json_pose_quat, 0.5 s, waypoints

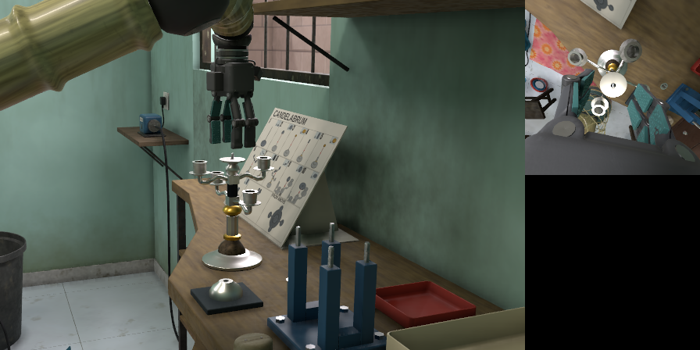R 754 59 1075, 0 -1 -100, 18 -98 1, 68. Camera 283 -1122 1259, 41 89 -20, 91 -41 1
{"arm": {"position": [0.754, 0.059, 1.075], "rotation": [0.003, 0.996, 0.089, 0.002], "gripper": 0.068}}

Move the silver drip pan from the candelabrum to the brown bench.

{"arm": {"position": [0.754, 0.057, 1.043], "rotation": [0.002, 0.996, 0.088, 0.003]}}
